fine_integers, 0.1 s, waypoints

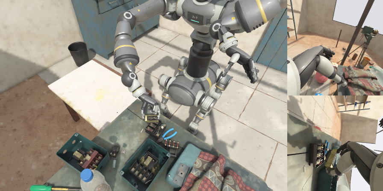R 745 104 87, 55 43 -72, -62 79 0, 32, tips 13 9 104, 13 71 106, 5 38 53, -8 35 48, -18 35 43. L 545 337 326, 77 30 -56, 35 -94 -3, 81, tips 13 10 103, 18 -89 104, 3 -89 105, -11 -90 102, -24 -88 86. Camera 1102 382 739, -50 -45 -74, -64 76 -2
74455,10424,8690,-7813,22618,3184,3225,1276,932,10444,1258,7067,10559,516,3767,5291,-814,3457,4757,-1816,3489,4322,54548,33745,32638,-25818,-4368,-13538,8060,1259,1028,10332,1774,-8898,10427,336,-8947,10526,-1057,-9014,10208,-2361,-8786,8575

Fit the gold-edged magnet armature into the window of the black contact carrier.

75256,13060,8938,-7133,22779,2906,1775,1371,3031,10087,1433,4970,10256,516,3769,5282,-819,3467,4734,-1757,3400,4376,54527,33753,32656,-25819,-4364,-13546,8060,1259,1028,10332,1774,-8898,10428,336,-8947,10526,-1057,-9014,10208,-2361,-8786,8575
